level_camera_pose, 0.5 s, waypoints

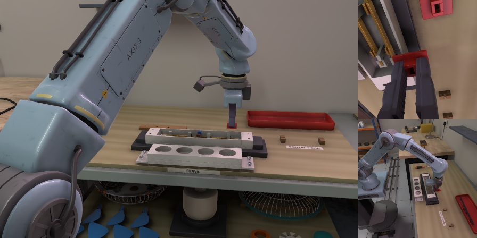R 138 289 855, 0 100 0, 16 0 99, 11. Base. Camera 367, 0 32 95, 100 1 0
R534572464500600500516500599011 B500500500

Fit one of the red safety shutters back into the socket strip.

R531573455500600500516500599000
